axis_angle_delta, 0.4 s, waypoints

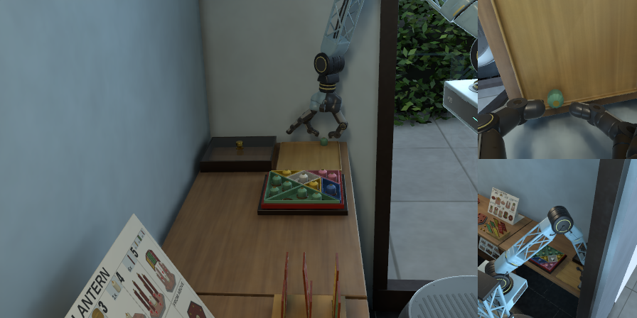R 499 -423 840, 8 -3 -100, 94 -34 8, 33, tips 0 -29 158, 30 124 157, 0 27 160, -30 125 157. Base. Camera 762 1537 1551, 3 -93 -37, -100 0 -6

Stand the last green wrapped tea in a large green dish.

position: 0.0 0.0 -1.3; rotation: -0.77 -0.63 -0.10 0.1; gripper: 2.1; thumb: 0.0 0.5 0.0; index: 0.0 -0.1 0.1; middle: 0.0 -0.7 0.0; ring: 0.0 -0.1 0.0
base: 0.0 0.0 0.0
